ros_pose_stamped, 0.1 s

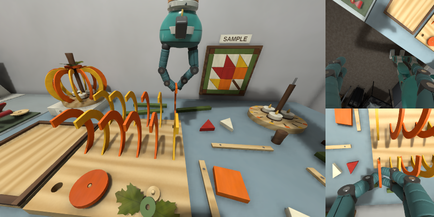R 436 -196 151, 5 -1 -100, 50 87 2, 0, tips 0 -8 145, 12 8 146, -12 9 146. L 299 371 316, 0 0 -100, 0 -100 0, 126, tips 0 75 145, 12 -74 147, -12 -74 147. Base. Head -25 29. Camera 190 -39 233, 79 -37 -48, -43 -90 0
right_pose: {position: {x: 0.4362, y: -0.1958, z: 0.1512}, orientation: {x: 0.256, y: 0.966, z: 0.002, w: 0.025}}
right_gripper: {position: 0.0000}
right_thumb: {thumb_x: 0.0000, thumb_y: -0.0082, thumb_z: 0.1450}
right_index: {index_x: 0.0115, index_y: 0.0083, index_z: 0.1465}
right_middle: {middle_x: -0.0115, middle_y: 0.0085, middle_z: 0.1462}
left_pose: {position: {x: 0.2993, y: 0.3705, z: 0.3163}, orientation: {x: 1.000, y: 0.001, z: 0.002, w: 0.001}}
left_gripper: {position: 0.1261}
left_thumb: {thumb_x: 0.0000, thumb_y: 0.0751, thumb_z: 0.1454}
left_index: {index_x: 0.0115, index_y: -0.0740, index_z: 0.1466}
left_middle: {middle_x: -0.0115, middle_y: -0.0740, middle_z: 0.1466}
base: {forward: 0.0000, left: 0.0000, turn_left: 0.000}
head: {pan: -0.441, tilt: 0.499}

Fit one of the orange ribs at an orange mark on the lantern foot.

right_pose: {position: {x: 0.4320, y: -0.2071, z: 0.1672}, orientation: {x: 0.290, y: 0.957, z: 0.001, w: 0.025}}
right_thumb: {thumb_x: 0.0000, thumb_y: 0.0076, thumb_z: 0.1371}
right_index: {index_x: 0.0115, index_y: -0.0033, index_z: 0.1411}
right_middle: {middle_x: -0.0115, middle_y: -0.0037, middle_z: 0.1408}
left_pose: {position: {x: 0.2994, y: 0.3708, z: 0.3163}, orientation: {x: 1.000, y: 0.001, z: 0.002, w: 0.001}}
base: {forward: 0.0001, left: 0.0002, turn_left: 0.000}
